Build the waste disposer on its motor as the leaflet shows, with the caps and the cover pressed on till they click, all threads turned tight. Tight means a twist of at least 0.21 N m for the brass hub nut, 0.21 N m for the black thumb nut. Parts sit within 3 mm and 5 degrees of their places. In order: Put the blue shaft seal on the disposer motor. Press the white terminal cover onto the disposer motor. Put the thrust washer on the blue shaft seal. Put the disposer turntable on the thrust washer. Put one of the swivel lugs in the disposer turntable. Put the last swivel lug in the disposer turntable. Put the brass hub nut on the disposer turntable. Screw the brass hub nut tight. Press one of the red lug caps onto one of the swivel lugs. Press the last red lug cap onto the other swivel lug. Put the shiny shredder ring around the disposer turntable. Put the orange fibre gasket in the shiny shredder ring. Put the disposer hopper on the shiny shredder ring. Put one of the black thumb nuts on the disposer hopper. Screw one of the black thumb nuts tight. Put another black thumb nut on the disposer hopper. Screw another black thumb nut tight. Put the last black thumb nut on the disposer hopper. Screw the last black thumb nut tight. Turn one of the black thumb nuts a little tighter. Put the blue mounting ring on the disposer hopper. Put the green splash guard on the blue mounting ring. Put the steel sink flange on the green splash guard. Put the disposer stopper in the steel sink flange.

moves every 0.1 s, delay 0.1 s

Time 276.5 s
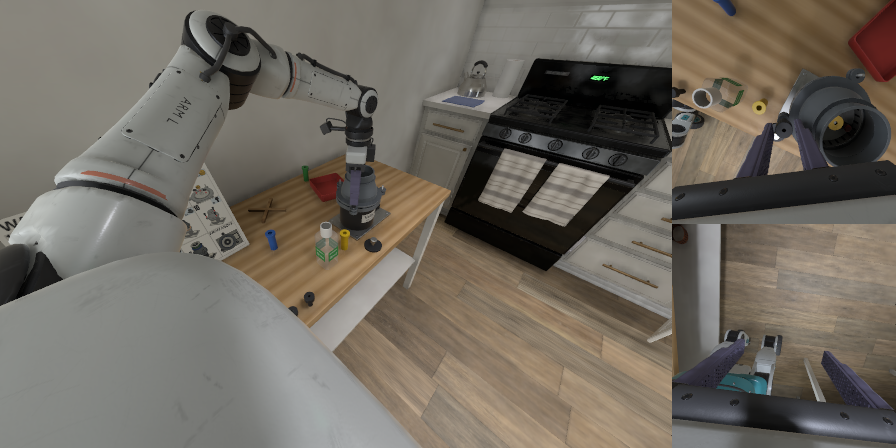C542 R582552237500600500571500429128e609496167 L518597390500600500506500600034e466507341 E545542

L500500500500470500500
L500500500500490500500
L500500500500498500500
hold
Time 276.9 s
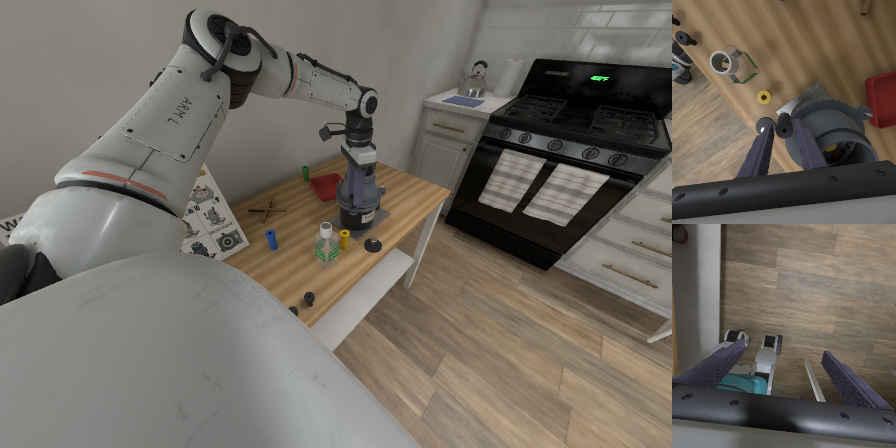C542 R582552237500600500571500429128e609496167 L518597390500600500469500595034e466507341 E545542

L500500500500500500465
hold
hold
hold
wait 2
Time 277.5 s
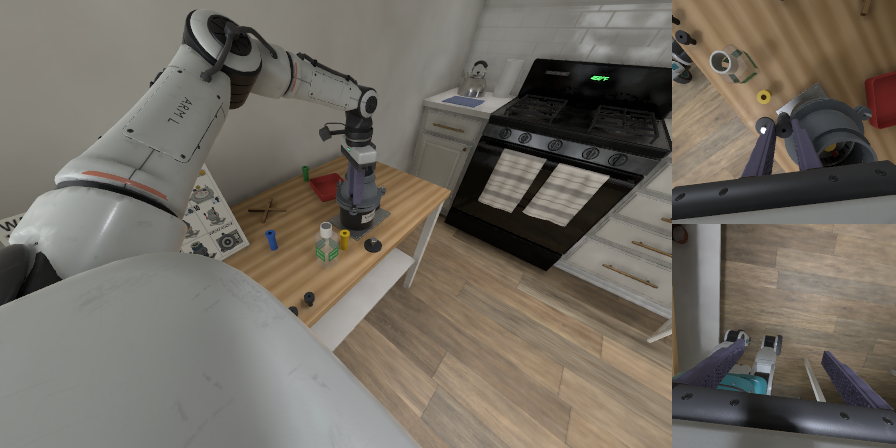C542 R582552237500600500571500429128e609496167 L518597390500600500469500595027e466507341 E545542

L500500499500504500500
L500500499500523500500
L500500499500542500500
L500500499500551500500
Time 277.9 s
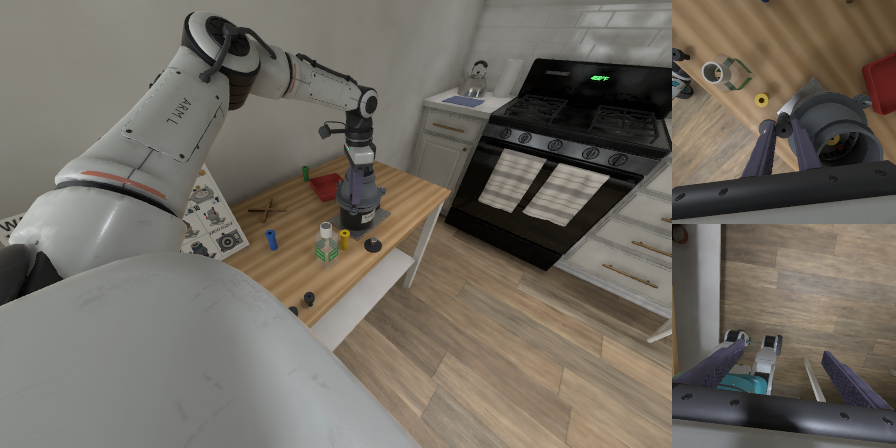C542 R582552237500600500571500429128e609496167 L518597390500600500492500600027e466507341 E545542

L500500499500552500500
L500500500500552500500
L500500500500552500500
L500500500500552500500
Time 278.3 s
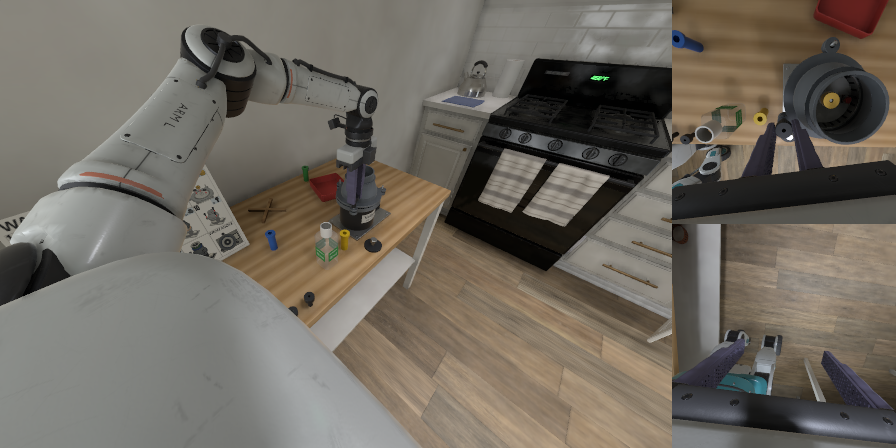C542 R582552237500600500571500429128e609496167 L518597390500600499566500575027e464510342 E545542

L500500500500552500500
L501500500500552499500
L501500500500552499500
L501500500501552500500
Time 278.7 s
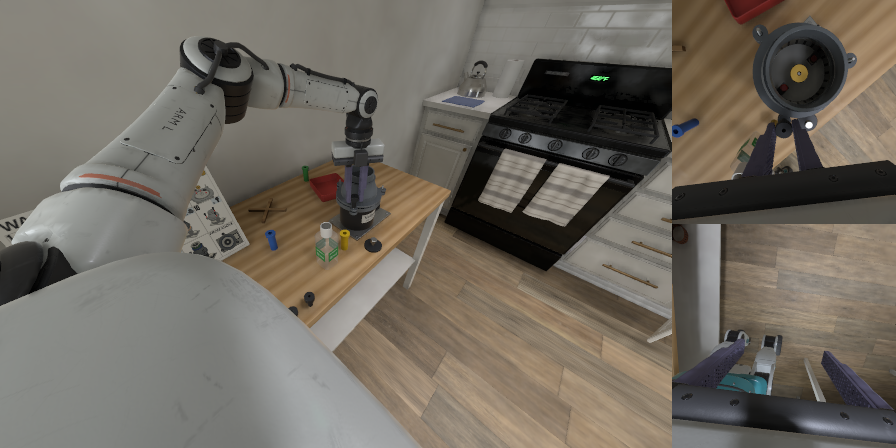C542 R582552237500600500571500429128e609496167 L518597390500600499600500506027e462513343 E545542

L501500500500552499500
L501500500500553499500
L501500500500553499500e499501500
L502500500500552499500
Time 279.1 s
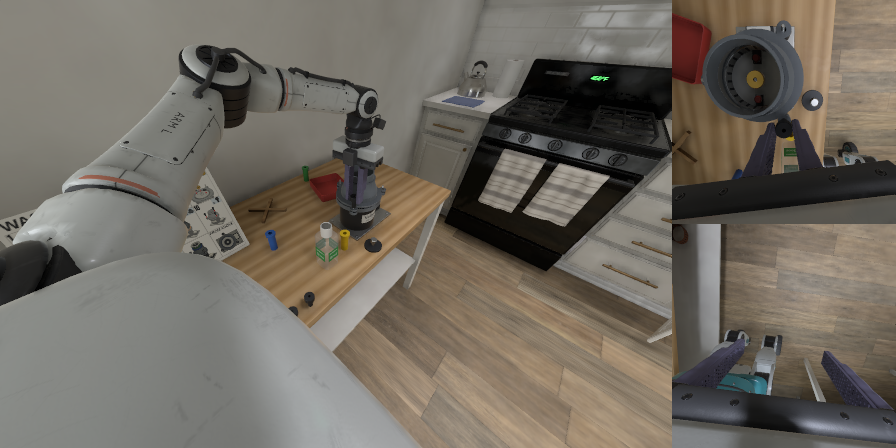C542 R582552237500600500571500429128e609496167 L518597390500600499573500432027e461515344 E545542

L502500500500552499500e500499500
L502500500500552499500
L502500500500552499500
L502499500500552499500e499499499
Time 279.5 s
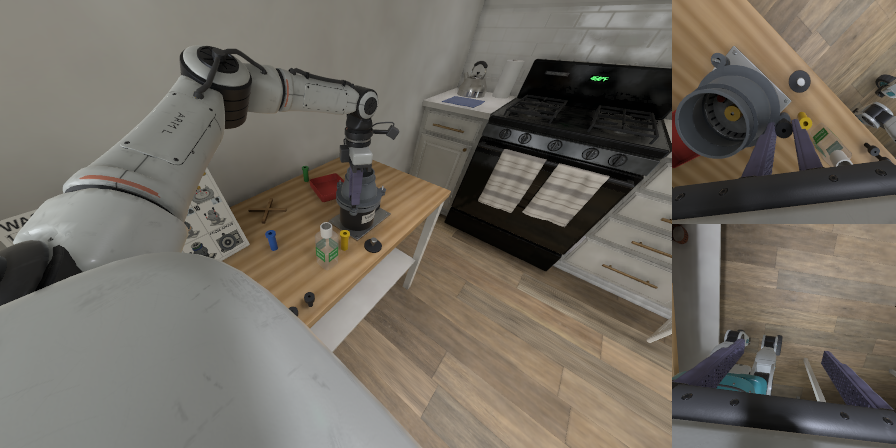C542 R582552237500600500571500429128e609497167 L518598390500600500503500400027e461515344 E545542

L502499499500552499500
L502499499500553499500e500499500
L502499499500553499500
L502499499500552499500e500499500
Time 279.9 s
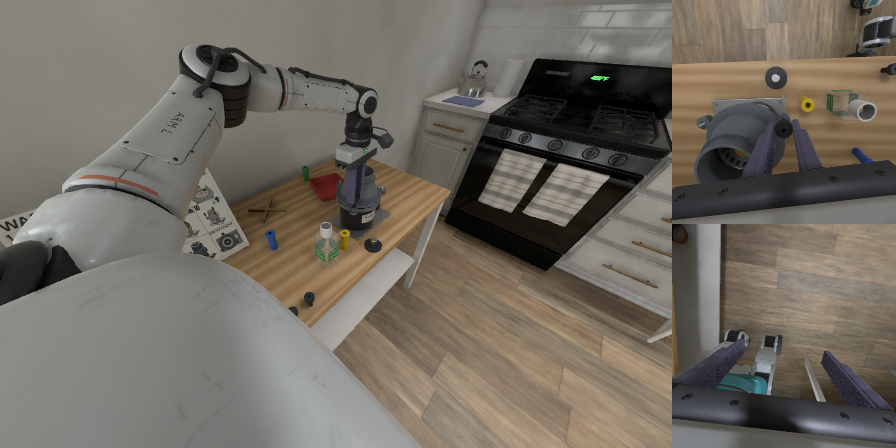C542 R582552237500600500571500429128e609497167 L518597390500600500430500428027e461515344 E545542

L502499499500552499500
L502499499500552499500e500499500
L501499499500552499500
L501499498500552499500e501499501
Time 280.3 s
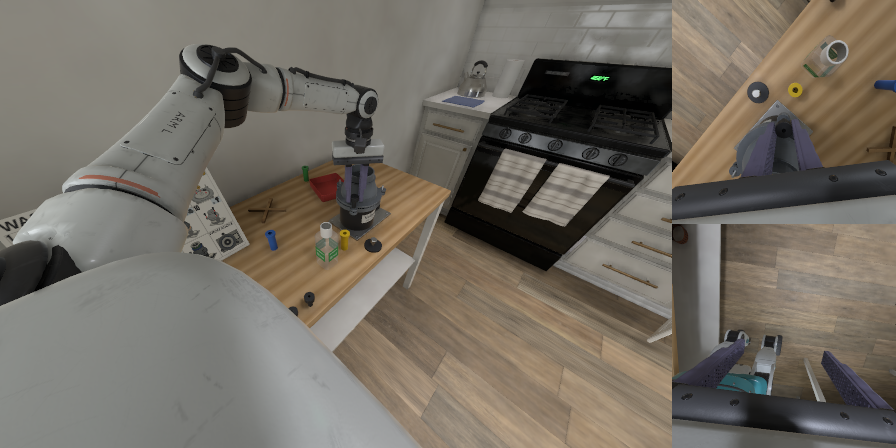C542 R582552237500600500571500429128e609496167 L518598390500600500400500500027e461515344 E545542

L501499498500549499500
L501499498500530500500
L501499499499510500500
hold
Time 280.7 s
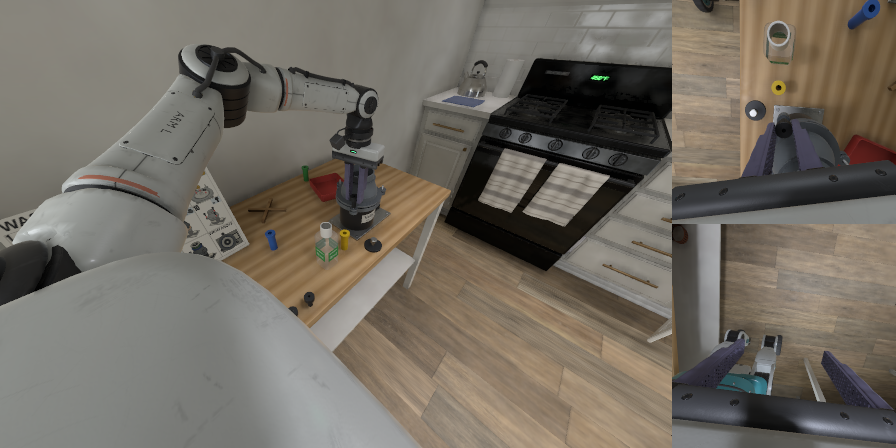C542 R582552237500600500571500429128e609496167 L518597390500600500415500553027e461515344 E545542

hold
L500499499500500499510
L501499499500500500508
hold
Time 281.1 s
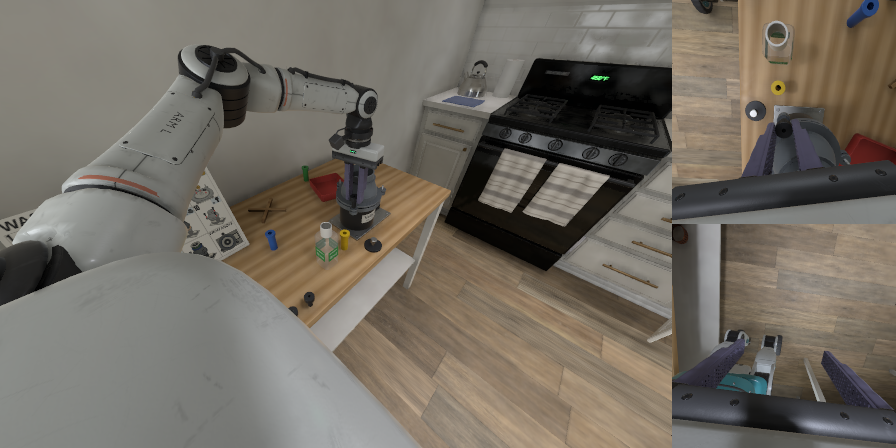C542 R582552237500600500571500429128e609496167 L518597390500600500416500554027e461515344 E545542

L500499499
hold
L499501500
L499501500500496500500
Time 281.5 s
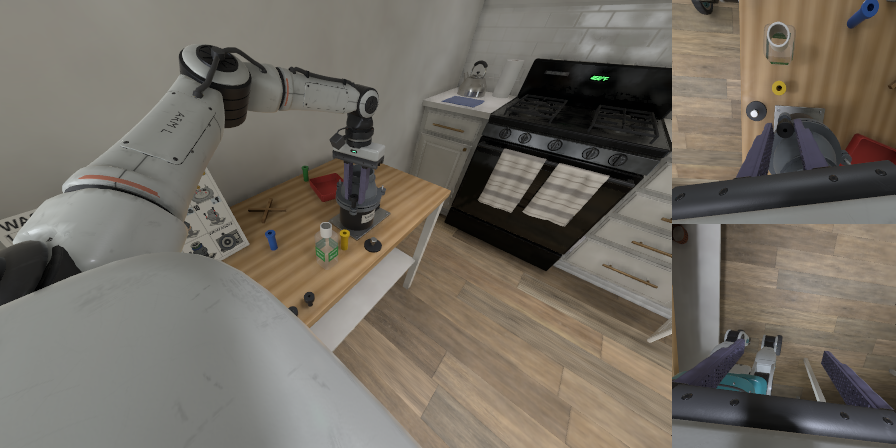C542 R582552237500600500571500429128e609496167 L518597390500600500416500554035e461515344 E545542

L500501500500478500500
L500500500500458499500
L500500500500449500500
L499501500499448500500
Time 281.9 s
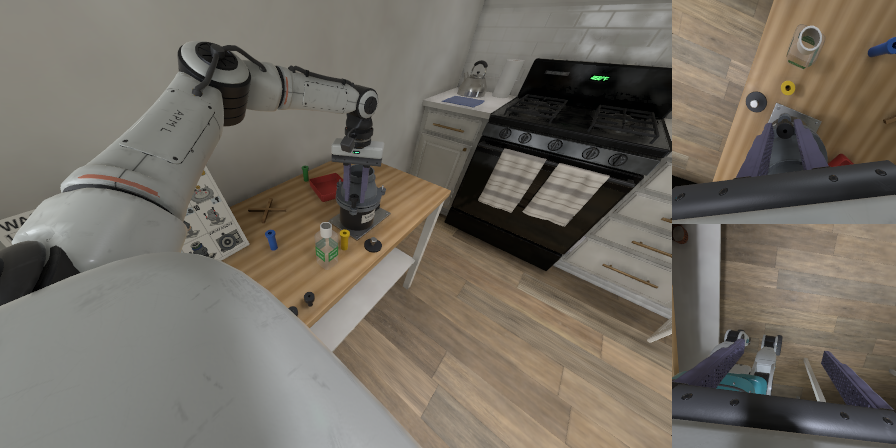C542 R582552237500600500571500429128e609496167 L518597390500600500401500513035e461514344 E545542

L501500500500448500500e505493498
L500499501500448500500
L500499500500448500500
L500501500500448500500
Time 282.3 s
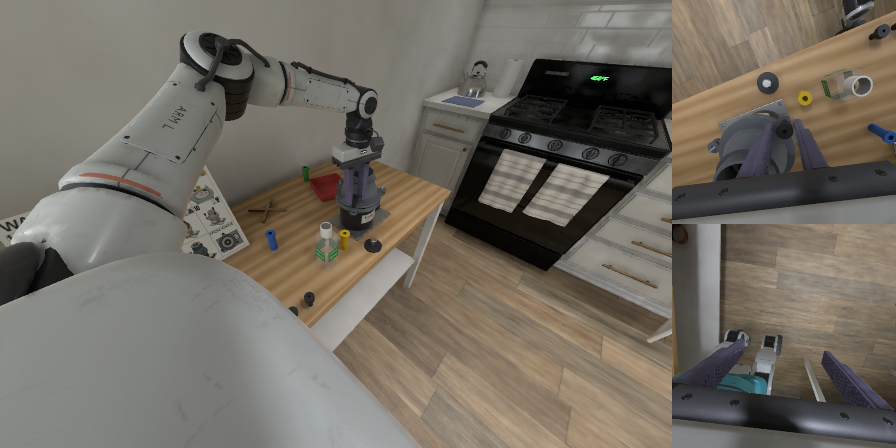C542 R582552237500600500571500429128e609496167 L518598390500600500421500438035e463511343 E545542

L500500500500448500500
L500500500499448500500e507493497
L500500500499448500500
L500500500500448500500
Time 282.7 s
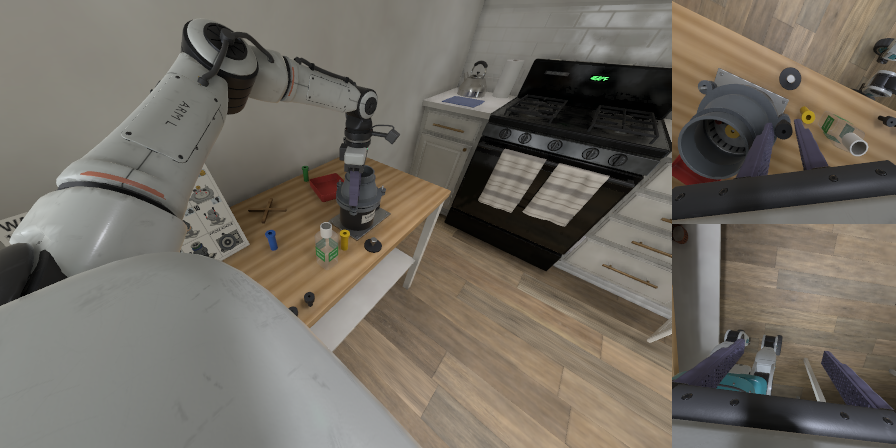C542 R582552237500600500571500429128e609497167 L518598390500600499489499401035e465509342 E545542

L500500499500448500500e501499500
L500500500499448500500
L500500500499448500500e500501500
L500500500500448500500
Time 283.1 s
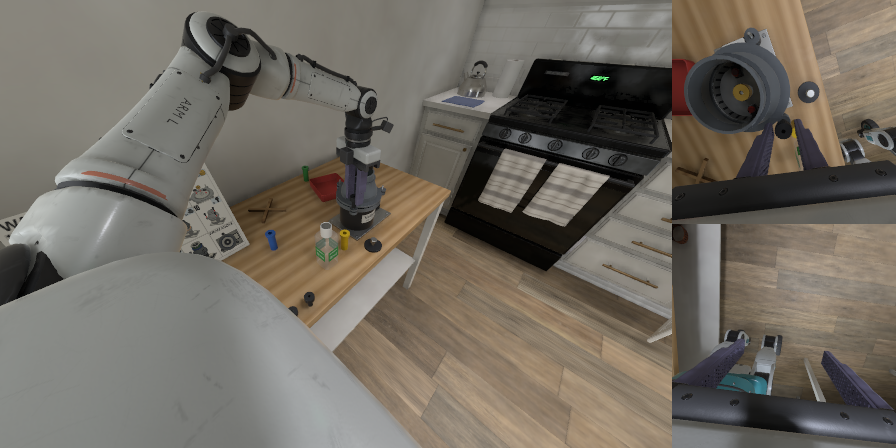C542 R582552237500600500571500429128e609496167 L518598390501600499564499423035e466507341 E545542

L499500500500447500500e500499500
L500499500500447500500e500501501
L500500500499448500500e499503501
L500501500499448500500
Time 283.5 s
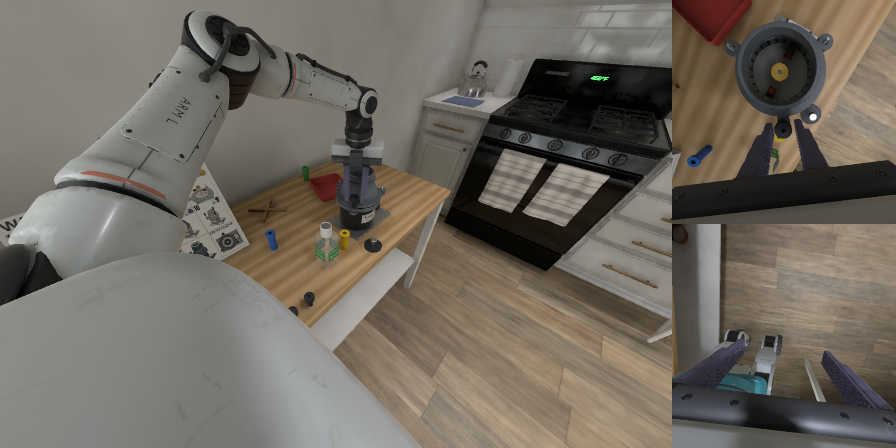C542 R582552237500600500571500429128e609496167 L518597390500600500600500493035e466507341 E545542

L500500500500448500500e501499500
L500499500500448500500e498501501
L500500500500448500500
L500501500500448500500e500501501
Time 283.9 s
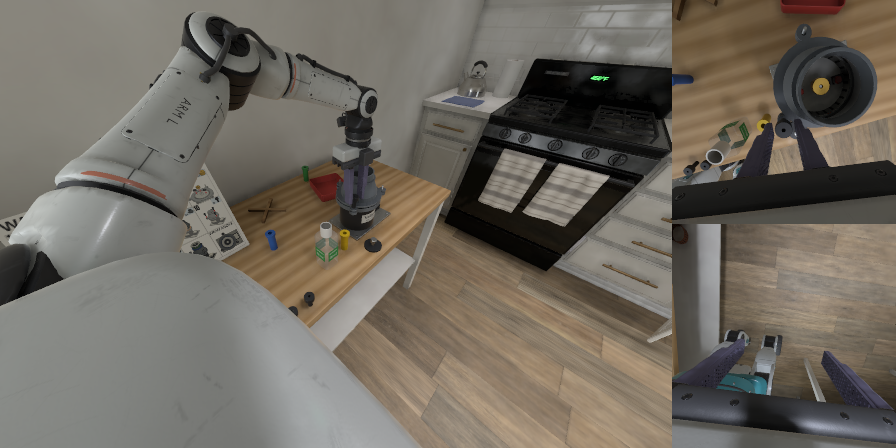C542 R582552237500600500571500429128e609496167 L518597390500600500575500566035e466507341 E545542

L501500500500448500500
L500500500500447500500e500500500
L500499500500447500500
L499500499499452500500
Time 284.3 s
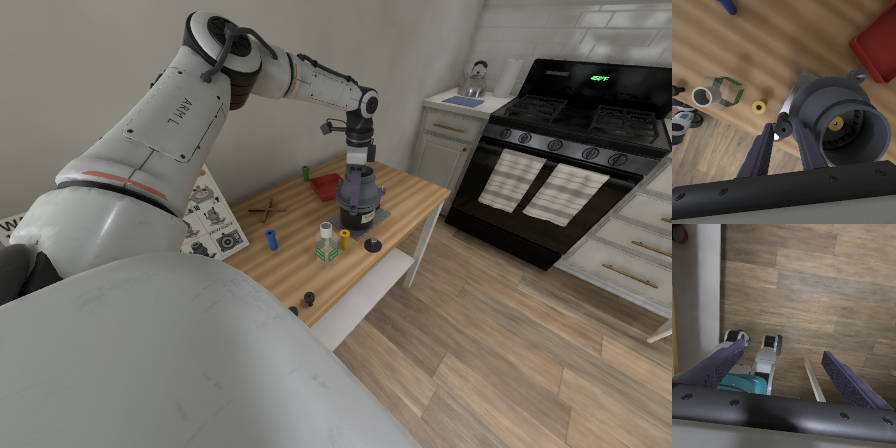C542 R582552237500600500571500429128e609496167 L518597390500600500504500600035e466507341 E545542

L500500500500470500500
hold
hold
hold
